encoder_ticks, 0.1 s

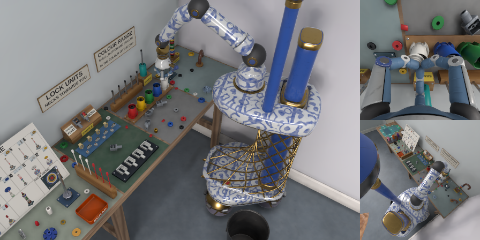R joints -3 49 -10 98 14 34 -60, 543 -41 81, 0 0 -100, 71 70 0, 4, tips 0 -11 126, 10 6 128, -6 4 125. Torso joints 585. Base. Camera -87 1408 1376, 24 -65 -72, -94 -34 0
2017,2604,1932,3166,2202,2434,1365,4,0,-11,126,10,6,128,-6,4,125,585,0,0,2048

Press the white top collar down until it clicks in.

2022,2602,1936,3170,2203,2432,1362,17,0,-15,130,14,8,132,-15,9,132,585,0,0,2048
